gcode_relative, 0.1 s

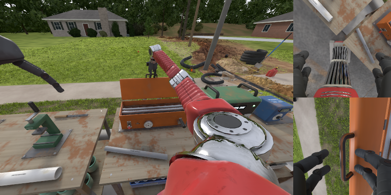R 578 -763 401, 34 -35 -87, -61 62 -49, 51, tips 18 -34 147, 18 33 147, -18 33 147, -18 -33 146. L 471 -31 566, 0 0 -100, 0 -100 0, 126, tips 18 74 147, 18 -74 147, -18 -74 147, -18 74 147. Camera 70 -69 713, 53 -64 -55, -77 -63 0

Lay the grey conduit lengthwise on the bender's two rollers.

T1 G91 G1 X-3.6 Y3.2 Z8.8 A0.0 B0.0 C0.0 S58.4
